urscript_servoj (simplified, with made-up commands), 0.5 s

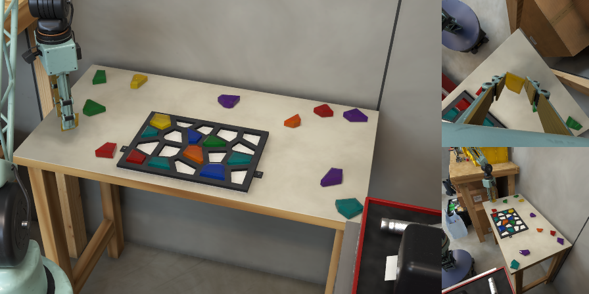R joints -17 39 113 1 28 65, 700 213 934, 0 1 -100, 76 65 1, 57. Torso joints 161. Camera -609 -572 1935, 77 20 -60, 27 -96 2
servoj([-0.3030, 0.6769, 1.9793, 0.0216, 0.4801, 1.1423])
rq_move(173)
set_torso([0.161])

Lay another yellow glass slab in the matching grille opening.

servoj([-0.1095, 0.6566, 2.0206, 0.0035, 0.4698, 1.2137])
rq_move(193)
